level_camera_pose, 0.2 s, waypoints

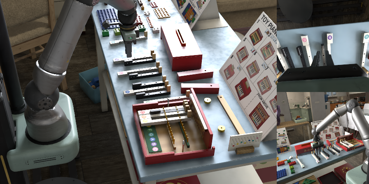R -50 996 1500, 0 100 0, -22 0 98, 18. Base. Camera 1059, -1 63 78, 100 1 0
R487749625500600500478500598018 B500500500

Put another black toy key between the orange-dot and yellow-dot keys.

R489754625 B500499500
